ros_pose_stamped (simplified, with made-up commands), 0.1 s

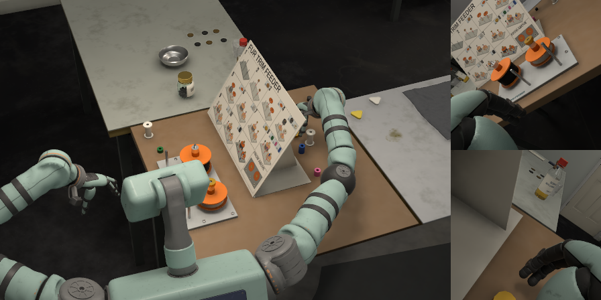R 739 -500 36, 1 22 -98, 100 -3 0, 50, tips 12 8 104, 18 70 105, 4 71 105. L 501 139 132, 0 0 -100, -45 89 0, 81, tips 13 11 103, 18 -89 104, 4 -89 106. Base. Camera -735 164 1428, 70 -21 -68, -28 -96 0
right_pose: {position: {x: 0.7393, y: -0.4999, z: 0.0365}, orientation: {x: -0.713, y: -0.692, z: -0.080, w: 0.076}}
right_gripper: {position: 0.0503}
right_thumb: {thumb_x: 0.0121, thumb_y: 0.0079, thumb_z: 0.1043}
right_index: {index_x: 0.0180, index_y: 0.0703, index_z: 0.1055}
right_middle: {middle_x: 0.0038, middle_y: 0.0713, middle_z: 0.1049}
left_pose: {position: {x: 0.5006, y: 0.1394, z: 0.1323}, orientation: {x: 0.232, y: -0.973, z: -0.001, w: 0.001}}
left_gripper: {position: 0.0806}
left_thumb: {thumb_x: 0.0125, thumb_y: 0.0107, thumb_z: 0.1031}
left_index: {index_x: 0.0182, index_y: -0.0894, index_z: 0.1041}
left_middle: {middle_x: 0.0036, middle_y: -0.0894, middle_z: 0.1056}
base: {forward: 0.0000, left: 0.0000, turn_left: 0.000}

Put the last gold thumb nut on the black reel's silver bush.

right_pose: {position: {x: 0.7383, y: -0.4995, z: 0.0373}, orientation: {x: -0.713, y: -0.692, z: -0.079, w: 0.076}}
right_gripper: {position: 0.0502}
right_thumb: {thumb_x: 0.0122, thumb_y: 0.0076, thumb_z: 0.1043}
right_index: {index_x: 0.0180, index_y: 0.0705, index_z: 0.1055}
left_pose: {position: {x: 0.5006, y: 0.1395, z: 0.1323}, orientation: {x: 0.232, y: -0.973, z: 0.000, w: 0.001}}
left_thumb: {thumb_x: 0.0126, thumb_y: 0.0106, thumb_z: 0.1032}
left_index: {index_x: 0.0181, index_y: -0.0886, index_z: 0.1042}
left_middle: {middle_x: 0.0037, middle_y: -0.0896, middle_z: 0.1055}
base: {forward: 0.0000, left: 0.0001, turn_left: 0.000}
